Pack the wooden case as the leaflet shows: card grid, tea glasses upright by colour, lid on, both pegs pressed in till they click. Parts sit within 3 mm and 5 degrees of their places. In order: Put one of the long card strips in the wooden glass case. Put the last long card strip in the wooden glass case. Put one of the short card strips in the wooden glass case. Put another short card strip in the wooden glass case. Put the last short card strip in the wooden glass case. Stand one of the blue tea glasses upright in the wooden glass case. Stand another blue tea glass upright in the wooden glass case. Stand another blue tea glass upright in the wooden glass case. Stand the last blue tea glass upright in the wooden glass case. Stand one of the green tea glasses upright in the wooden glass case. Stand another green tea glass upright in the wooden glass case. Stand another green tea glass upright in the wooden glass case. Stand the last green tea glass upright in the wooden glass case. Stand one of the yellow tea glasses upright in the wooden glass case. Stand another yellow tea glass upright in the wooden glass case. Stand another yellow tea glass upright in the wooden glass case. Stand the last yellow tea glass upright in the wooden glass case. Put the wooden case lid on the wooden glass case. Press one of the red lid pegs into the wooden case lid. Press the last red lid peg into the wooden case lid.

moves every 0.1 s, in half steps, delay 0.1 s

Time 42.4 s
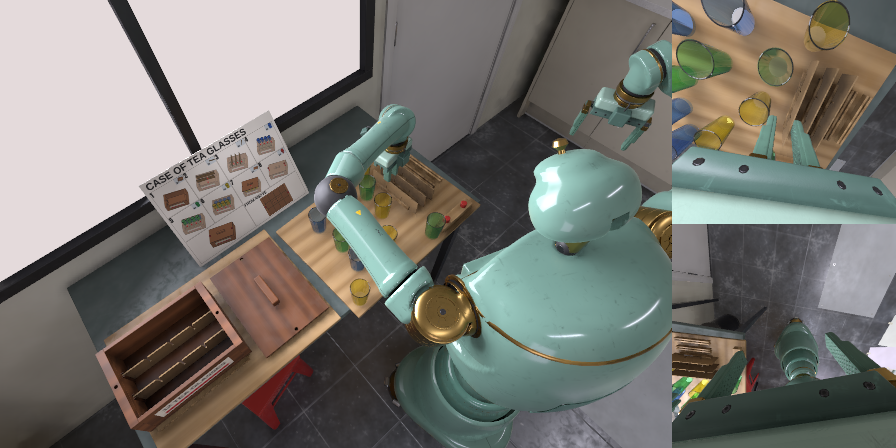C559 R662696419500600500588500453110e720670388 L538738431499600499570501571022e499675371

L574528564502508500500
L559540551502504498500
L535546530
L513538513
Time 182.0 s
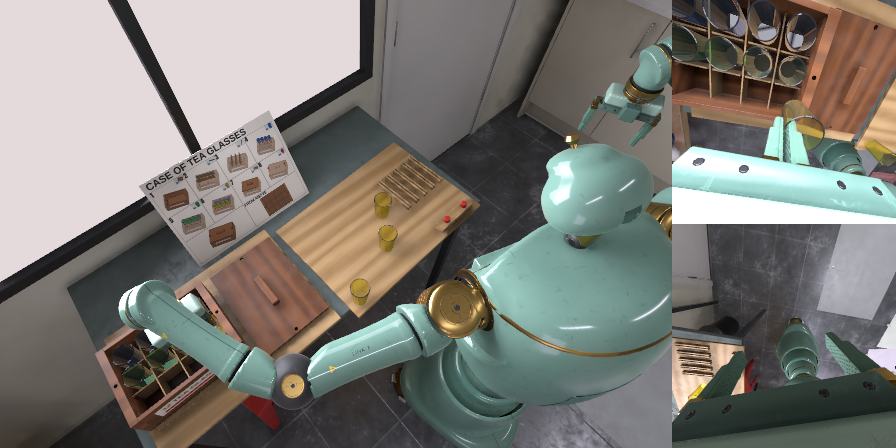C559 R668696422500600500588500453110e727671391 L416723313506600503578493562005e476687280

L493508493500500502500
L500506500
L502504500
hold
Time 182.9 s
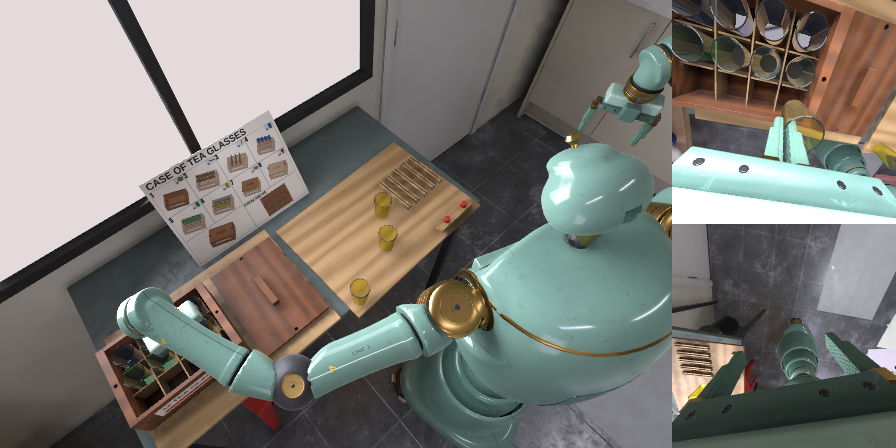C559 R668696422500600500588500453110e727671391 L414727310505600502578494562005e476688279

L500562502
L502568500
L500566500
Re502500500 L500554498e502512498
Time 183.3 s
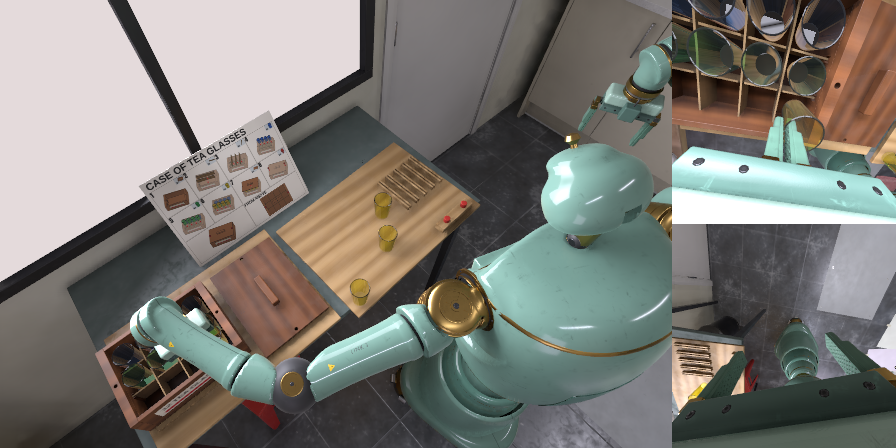C559 R668696422500600500588500453110e727671391 L414740310506600503578493562005e477689278

L500540500
L502526500
L502516498
L500506500
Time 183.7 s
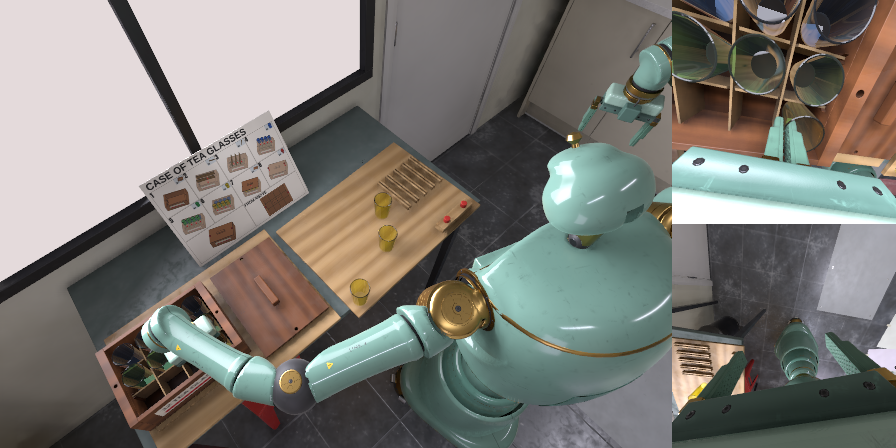C559 R668696422500600500588500453110e727671391 L414750310506600503578493562005e477691278

hold
hold
L500500500500500500513
hold
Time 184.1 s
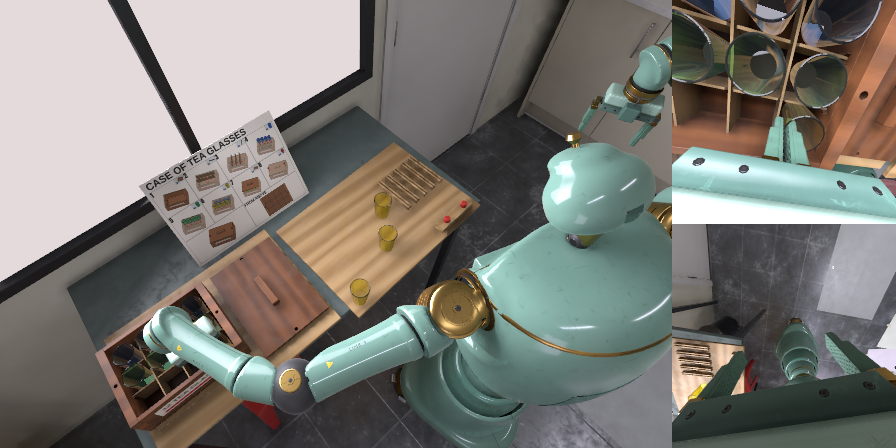C559 R668696422500600500588500453110e727671391 L414751310506600503578493562005e477691278

hold
hold
L502494500
L502472500
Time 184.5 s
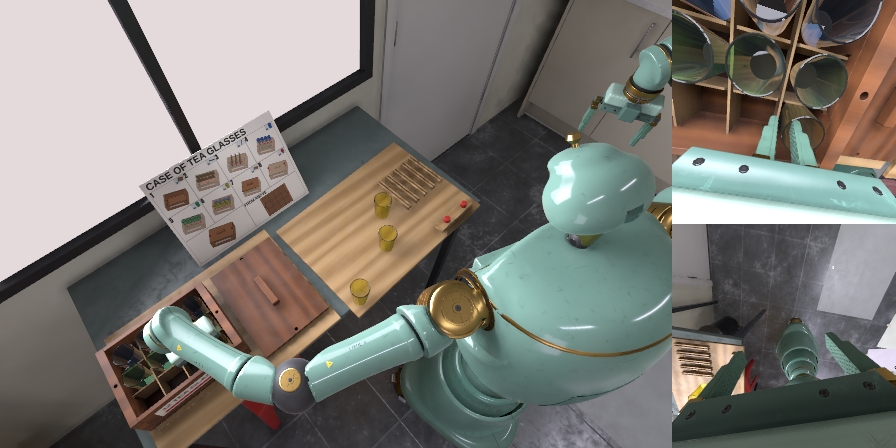C559 R668696422500600500588500453110e727671391 L414751310506600503578493562018e476690278

L508452505
L532446523
L558452544
L574468558
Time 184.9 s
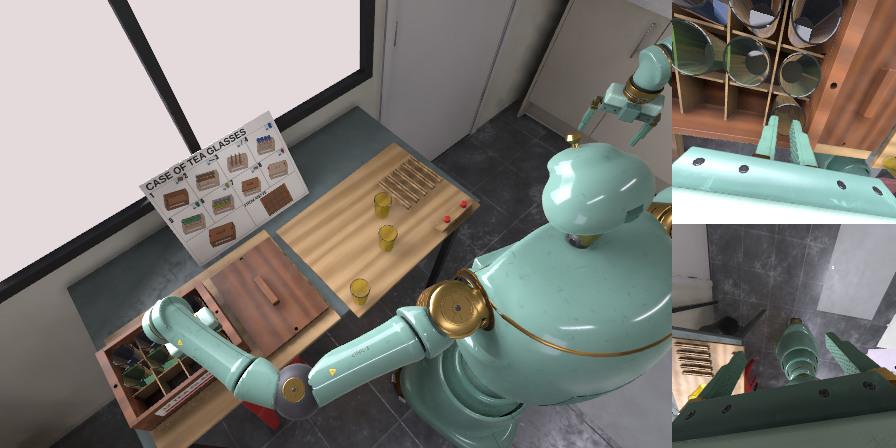C559 R668696422500600500588500453110e727671391 L417743313506600504578493562018e478690276

L583484567e512504481
L585494569498498500500e507504489
L585498569e502502498
L587500568500498500500e498498504
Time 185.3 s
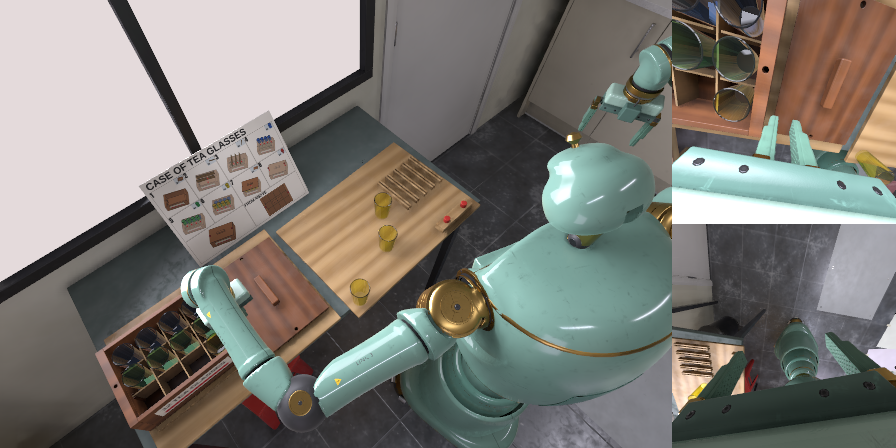C559 R668696422500600500588500453110e727671392 L436739328504600502578496563018e480691271

L587500570500498500500e493494511
L585500569e488492521
L585500569498498498500e485492531
L587500568498496500500
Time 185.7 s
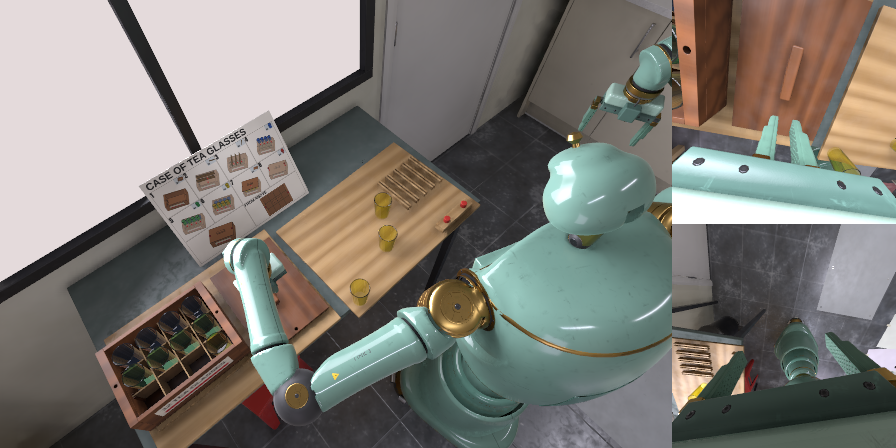C559 R668697422500600500588500453110e727671391 L454739343503600502577497564018e479690274

L587500568
L588500566500498500500
L588500566498498500500
L588500566
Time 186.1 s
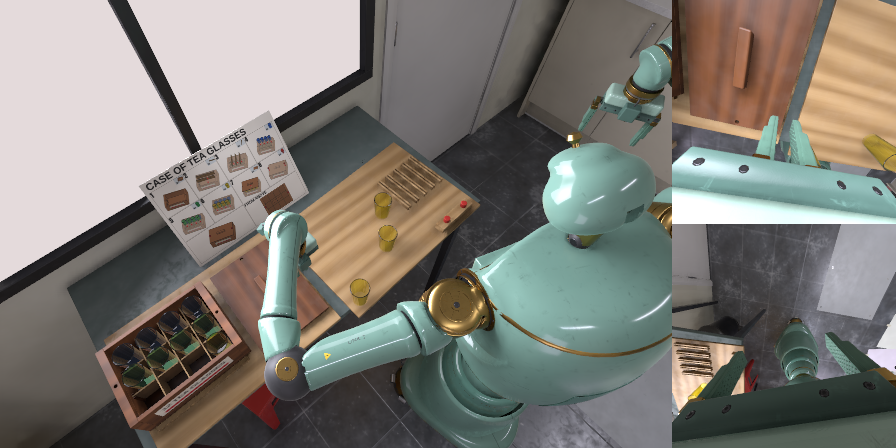C559 R668696422500600500588500453110e727671391 L471739356501600501576498565018e474687283

L590500566500498500500
L590500562500498502500
L590498560e492482592
L592498560500498500500e500478599
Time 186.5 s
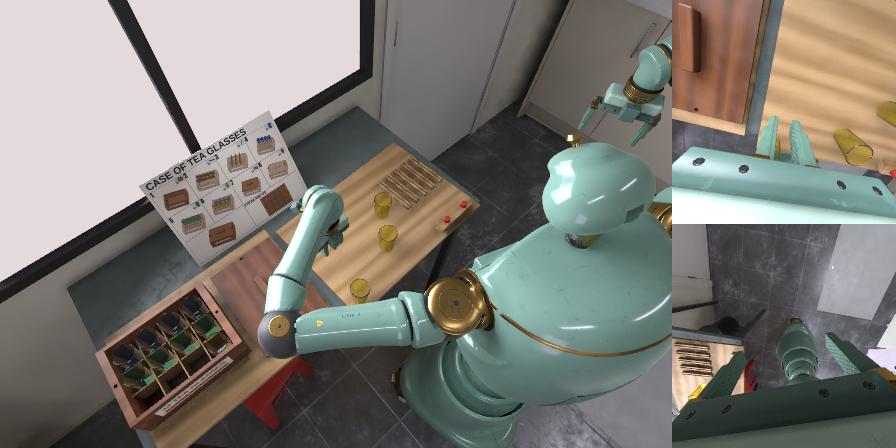C559 R668696422500600500588500453110e727671391 L490739371500600499575501566018e471685301

L592498560498498500500e505480603
L590500558498498500500e513482604
L592500558500498500500
L595498556500498502500
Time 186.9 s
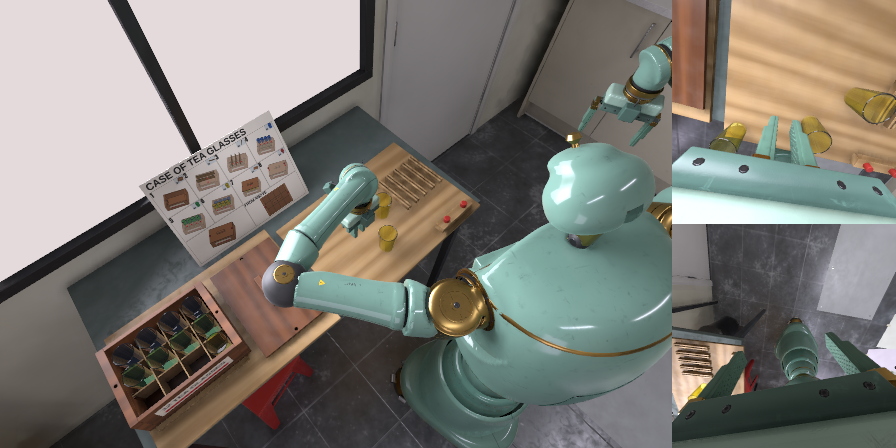C559 R668696422500600500588500453110e727671391 L512739386499600498574503568018e472680323

L595500552
L595498552500498500500
L595498552500498500500
L595500550500498500500
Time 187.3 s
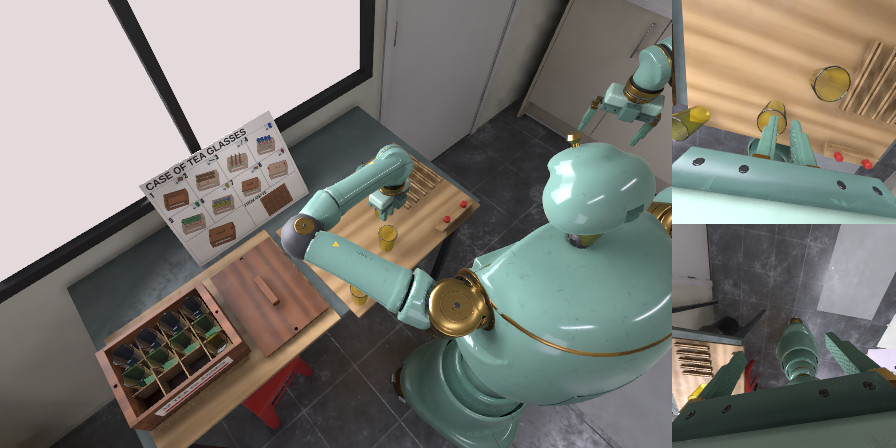C559 R668696422500600500588500453110e727671391 L533739397497600497573504569018e480676346

L597500549500498500500
L597498549500498502500
L597498549500498502500
L597502549500498500500e584504565
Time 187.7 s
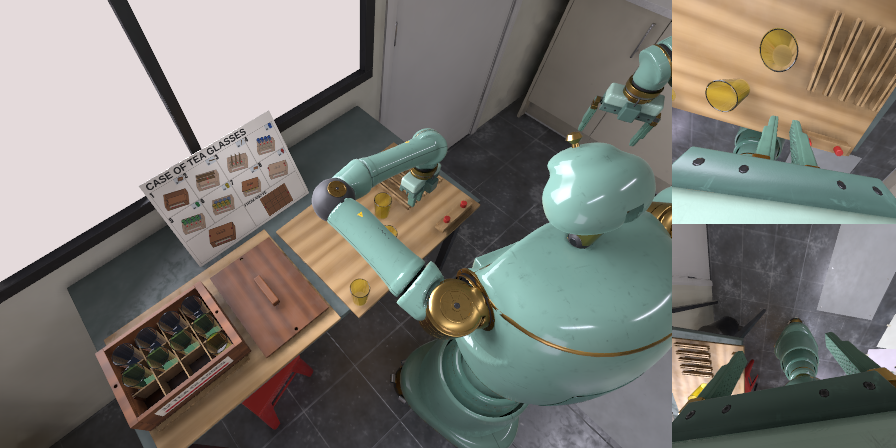C559 R668696422500600500588500453110e727671391 L554739408495600496571507570018e496673366

L595504548
L592512546
L586520543500500500500
L561530531
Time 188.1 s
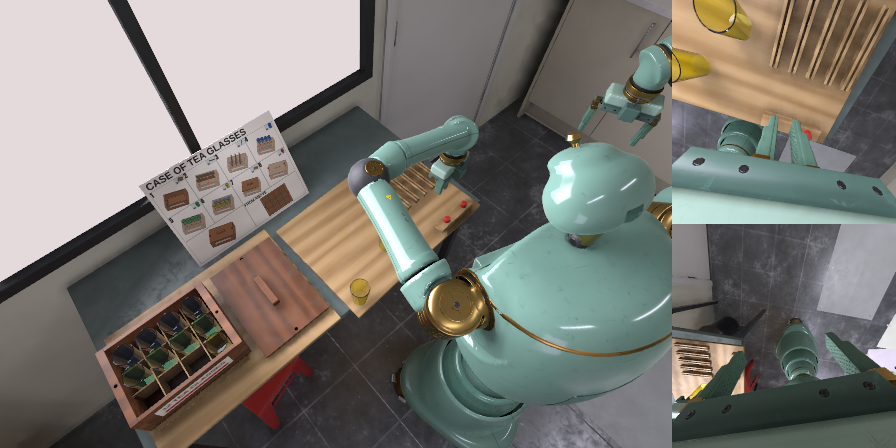C559 R668696422500600500588500453110e727671391 L574741419495600495571507570018e515674379

L530534517
L511522507
L502508502
hold
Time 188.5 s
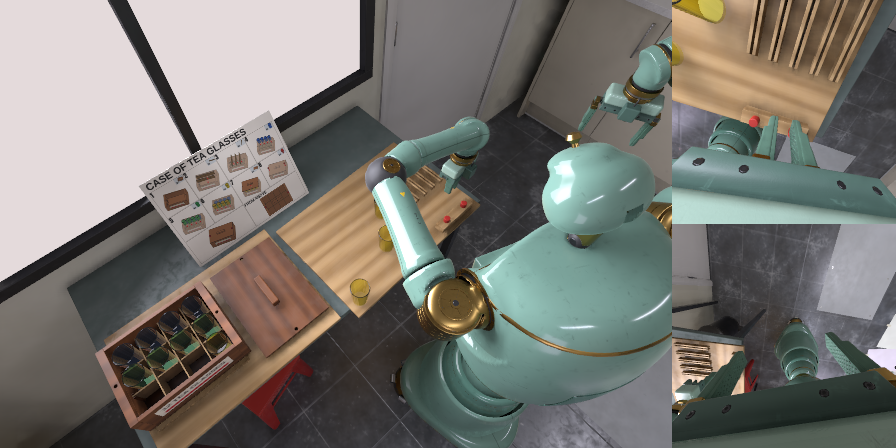C559 R668696422500600500588500453110e727671391 L581747422495600494571508570018e525678384

hold
hold
B498506504
B495518511
B492530517
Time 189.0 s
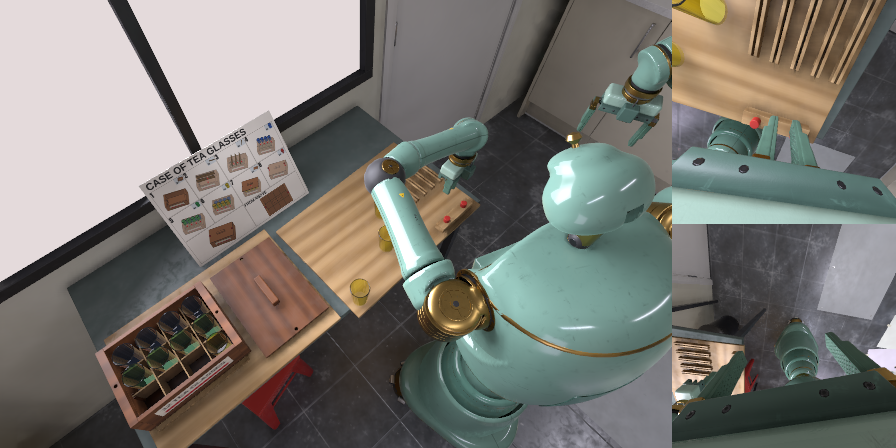C559 R667697422500600500589500454110e725671391 L579747421495600495570508571018e523679382

B489539522
B487545526
B487547527
B487545526
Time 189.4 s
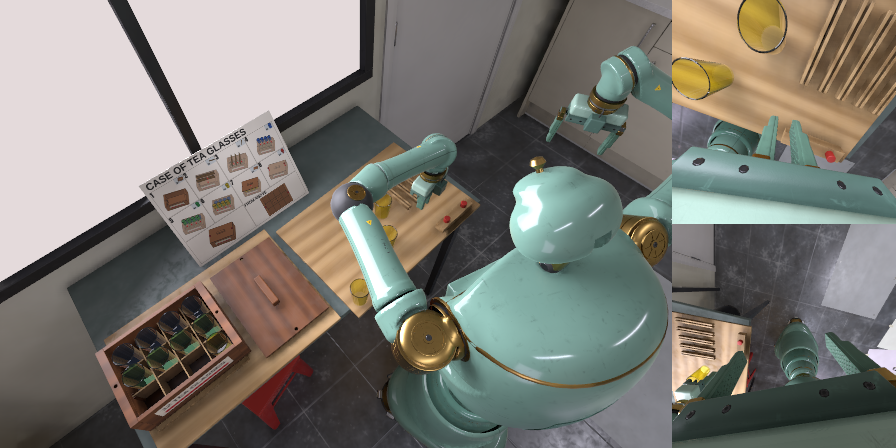C559 R643697414500600500592500460110e706671389 L555747407495600495565507576018e505679367

B488540523
B491532519
L504498500 B495521512
hold
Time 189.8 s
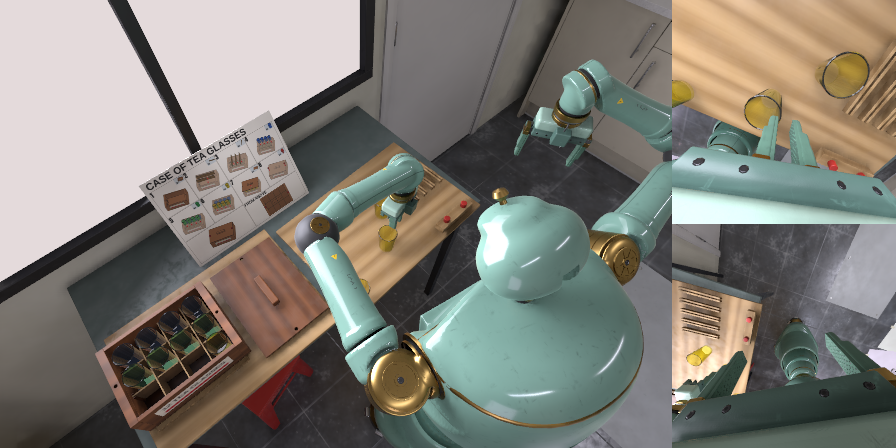C559 R624696406501600500594499466110e686671385 L537747394496600495560507579018e487679349

hold
hold
hold
hold
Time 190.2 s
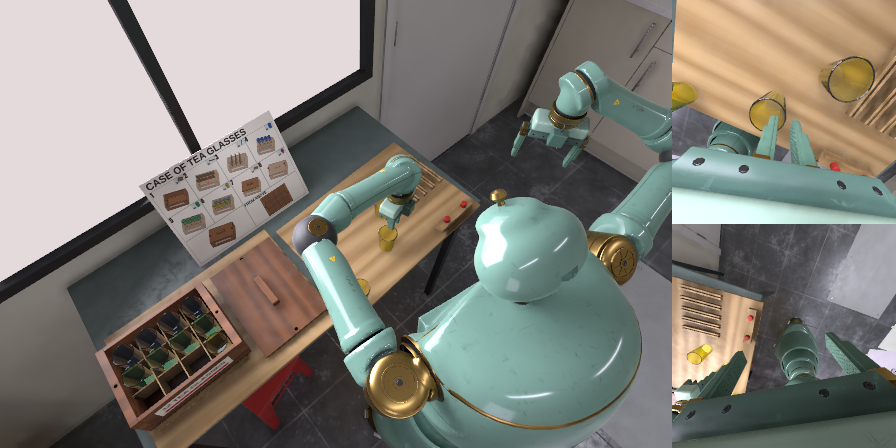C559 R622697406500600500594500466110e684671384 L535747393496600494560507580018e485679346

hold
hold
hold
hold
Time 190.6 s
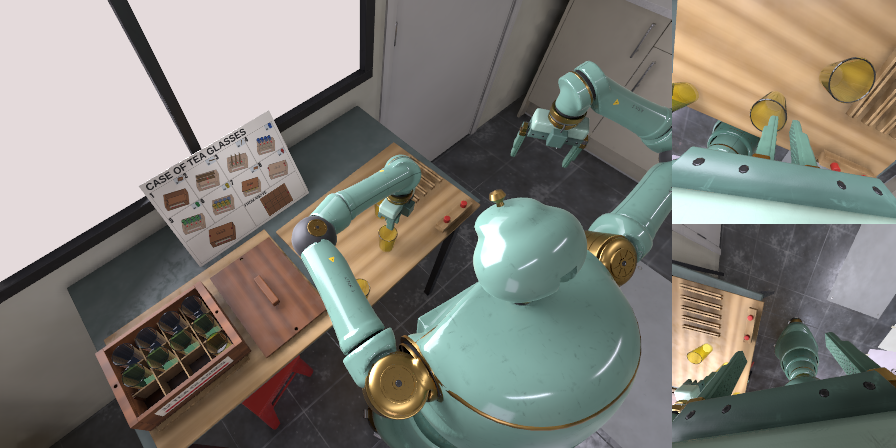C559 R622697406500600500594500466110e684671384 L535747393496600494560507580018e485679346

L500502498
L502518498
L502534498
L500536500
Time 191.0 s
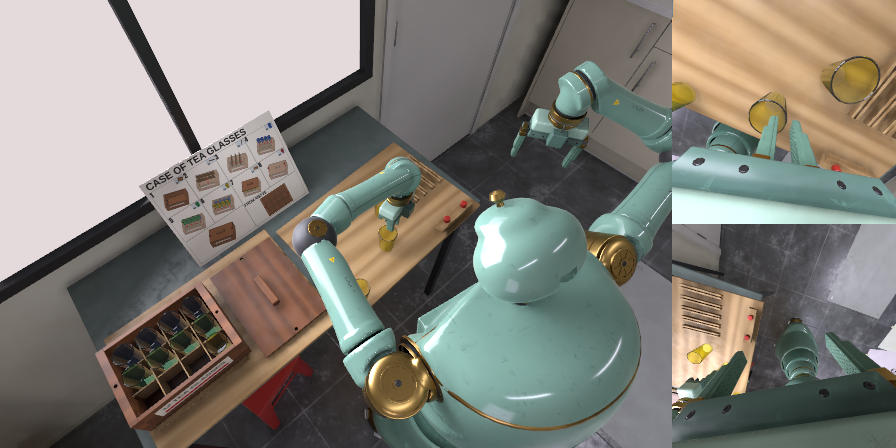C559 R622696406500600500594500466110e684671384 L535748393496600494560507580018e485680347

L498528500
L498514498
L500502498
hold
